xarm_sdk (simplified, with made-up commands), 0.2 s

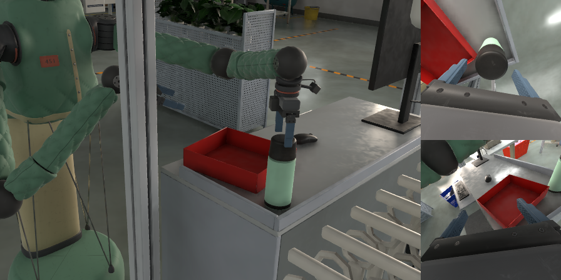R 625 161 243, 34 85 -40, 91 -40 -8, 110. L 1023 227 226, 0 0 -100, 79 -62 0, 100. Camera 1732 -758 726, -65 64 -40, 69 72 3
right.set_servo_cartesian([624.8, 160.7, 242.9, -168.9, -66.2, 55.8])
right.set_gripper_position(850)
left.set_servo_cartesian([1022.8, 227.3, 226.3, 179.9, -0.3, 51.8])
left.set_gripper_position(773)

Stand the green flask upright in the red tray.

right.set_servo_cartesian([624.6, 160.9, 242.9, -168.9, -66.2, 55.9])
left.set_servo_cartesian([1023.4, 228.3, 195.0, 179.9, -0.2, 51.5])
